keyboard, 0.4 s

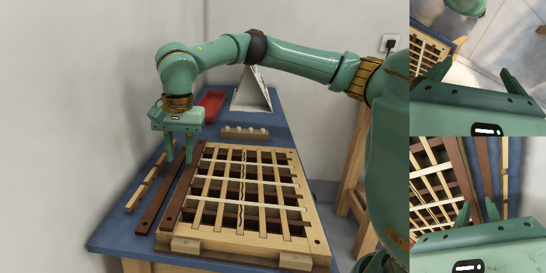R -59 291 518, -1 100 0, -99 -1 17, 34. L 264 140 165, 0 100 0, 18 0 -98, 110. Base. Camera 361, 0 42 91, 100 0 0

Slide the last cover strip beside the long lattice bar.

R> d16 f14 s6
